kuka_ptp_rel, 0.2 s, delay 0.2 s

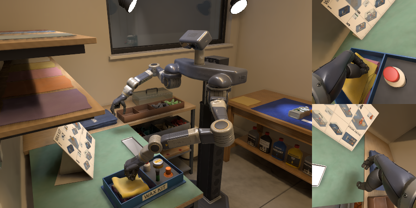R joints 94 94 -96 118 61 -58 55, 417 -400 963, 0 0 -100, 93 -37 0, 50, tips 15 14 124, 23 79 126, 6 79 125, -9 41 66, -21 39 59. L joints 44 77 -102 77 80 -37 -2, 590 154 846, 2 -2 -100, -79 61 -3, 0, tips 15 -45 125, 24 -49 125, 6 -49 125, -10 -40 60, -21 -39 54. Torso joints 566. Base. Camera 955 988 1576, -49 -80 -35, -85 53 -3

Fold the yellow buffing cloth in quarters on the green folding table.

R: GRIP(50.0)
L: PTP_REL {A1 0.03, A2 0.28, A3 0.44, A4 -0.16, A5 0.59, A6 -0.44, A7 -0.54}
L: SET_thumb({thumb_x -1.8, thumb_y 28.2, thumb_z 8.6})
L: SET_index({index_x 2.8, index_y -20.8, index_z 4.9})
L: SET_middle({middle_x 0.4, middle_y -22.1, middle_z 6.6})
L: SET_ring({ring_x 0.2, ring_y 0.3, ring_z 3.8})
L: SET_little({little_x -0.4, little_y -0.1, little_z 1.4})
